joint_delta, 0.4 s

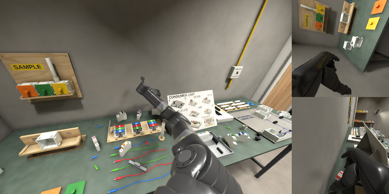R joints 39 58 -10 78 -2 -105 118, 430 -719 195, 37 -47 -80, -68 -72 11, 65, tips 15 -7 124, 15 101 125, 6 44 74, -10 40 66, -21 39 59. L joints 72 70 -50 98 81 -64 -43, 543 398 265, 47 32 -82, -56 83 0, 65, tips 15 7 124, 15 -101 125, 6 -44 75, -9 -40 66, -21 -39 60. Torso joints 322. Base. Head -54 28. Camera 56 -74 592, 51 -72 -48, -81 -59 2

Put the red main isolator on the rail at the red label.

R481449528388481517618501t500500500m500500501r500500500l499500501 L501500501500500498500501t500500500m500500500l500500500 T499 B500500500
